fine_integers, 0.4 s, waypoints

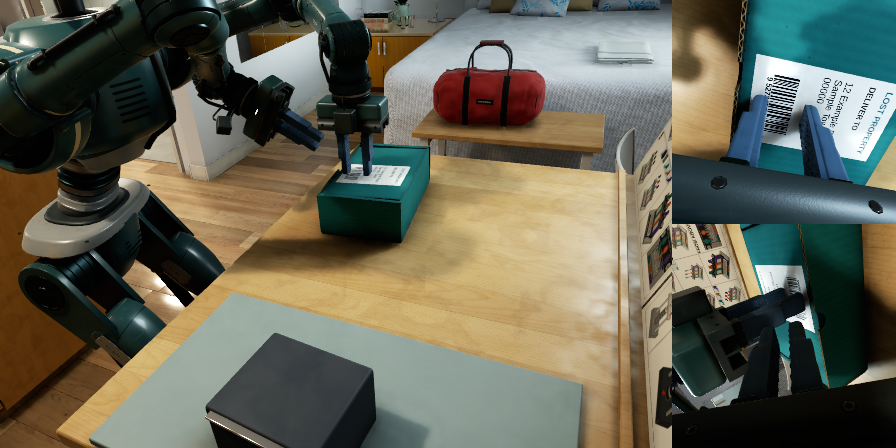R 423 -8 132, 85 -15 -51, -50 10 -86, 10. L 498 -22 87, 1 1 -100, 98 -20 1, 28. Base. Camera 637 -813 450, -20 84 -51, 98 18 -8
42295,-801,13238,-14504,17586,-9908,1030,49807,-2195,8679,24266,19914,182,2792,0,0,0

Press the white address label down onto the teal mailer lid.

42191,-795,15958,-15604,18931,-8515,6036,51282,3252,13728,24273,19947,112,4603,4,-5,1
